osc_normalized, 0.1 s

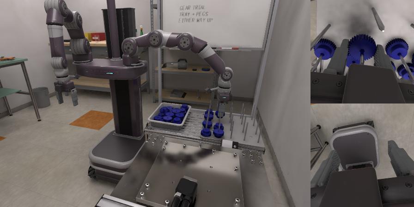R 333 -106 131, 0 0 -100, 0 -100 0, 94. L 63 717 58, 2 -4 -100, 99 16 1, 50. Base. Camera 1087 691 524, -87 -31 -39, -33 94 -2

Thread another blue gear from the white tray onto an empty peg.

[0.000, 0.000, 0.000, 0.000, 0.000, 0.000, -1.00, 0.000, 0.001, -0.045, 0.000, 0.000, 0.000, -0.39, 0.000, 0.000, 0.000]
